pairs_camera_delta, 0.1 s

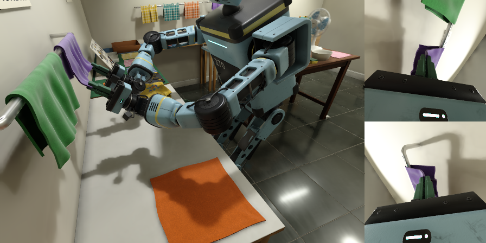R -387 -241 817, -77 -35 -53, -55 78 29, 3. L -308 -121 634, -76 -33 -56, 55 -78 -29, 3. Base. Camera 1349, -5 -82 -56

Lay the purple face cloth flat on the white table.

R: position x=+14 y=-7 z=+1 rotation rx=+0.5 ry=+0.6 rz=-0.8 grip=-1 | L: position x=+14 y=-6 z=+2 rotation rx=+0.5 ry=+0.5 rz=-0.9 grip=-3 | base forward=+0 left=+0 turn_left=+0.0
